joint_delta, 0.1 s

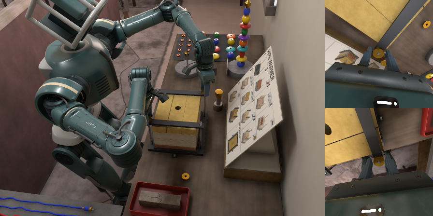R joints 93 34 -84 132 -83 94 -78, 295 -85 155, 0 0 -100, -5 -100 0, 38. L joints 106 27 -106 88 -76 82 81, 499 106 156, 1 0 -100, -38 92 0, 38. Torso joints 365. Base. Camera 572 -861 955, -20 71 -68, 98 19 -9

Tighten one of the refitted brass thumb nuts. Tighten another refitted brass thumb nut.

R497500503499499502445500 L502499498499503499554500 B500500500
